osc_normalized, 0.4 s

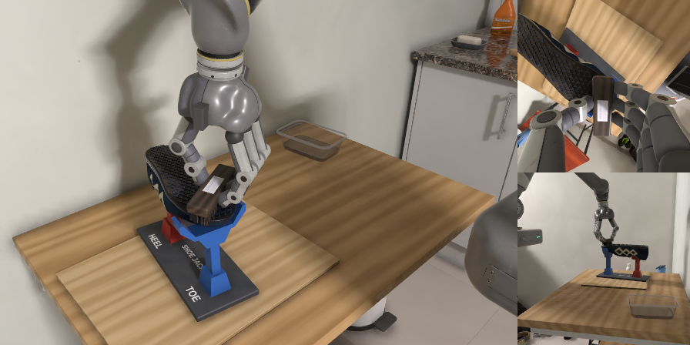R 483 299 233, 13 -1 -99, -83 -54 -11, 28, tips 0 -28 176, 30 23 178, 0 23 177, -30 24 177. Base. Camera -43 613 588, 70 -52 -49, -60 -80 -1

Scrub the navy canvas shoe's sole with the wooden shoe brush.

[0.000, 0.000, 0.000, 0.000, 0.000, 0.000, 0.83, 0.000, 0.000, 0.000, 0.000, 0.000, 0.000, 0.000, 0.000, 0.000, 0.000, 0.000, 0.000, 0.002, 0.000, -0.001]
